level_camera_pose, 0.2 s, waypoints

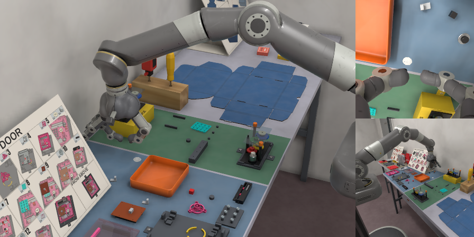R -142 916 1440, 9 99 11, -96 6 26, 16, tips 0 -21 158, 30 124 157, 0 18 160, -30 125 157. Base. Camera 1002, 1 50 86, 100 -1 0
R465729610509599511404506526016t500500500i500500500m500500500r500500500 B500500500

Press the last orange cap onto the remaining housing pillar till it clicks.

R458730610507599513401505511016t500500501
